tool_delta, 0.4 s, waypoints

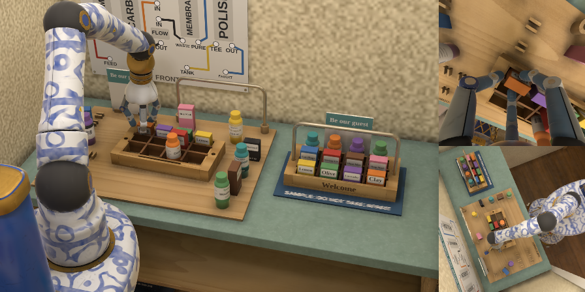R -252 1015 1526, -10 99 4, 94 11 -32, 33, tips 0 -24 147, 21 12 147, -21 12 147. Base. Camera 1091, -2 58 81, 100 3 0

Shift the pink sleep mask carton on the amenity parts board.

R520521458509510495503t500498500i501501500m498501500 B500500500
